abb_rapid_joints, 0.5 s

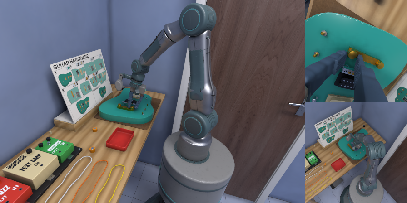R joints 22 9 128 12 35 43, 435 -135 71, 18 5 -98, 95 26 18, 24. Torso joints 98. Base. Camera 58 654 575, 26 -84 -47, -94 -34 9
MoveAbsJ [22.3,9.5,128.0,11.8,34.7,42.9], vmax, fine, tool0;
g_MoveTo 23.7;
Set_torso [98.5];
Set_base [0.0,0.0,0.0];

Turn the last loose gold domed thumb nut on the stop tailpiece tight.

MoveAbsJ [19.9,7.6,130.6,11.1,33.6,45.7], vmax, fine, tool0;
g_MoveTo 24.5;
Set_base [0.0,-0.1,0.0];
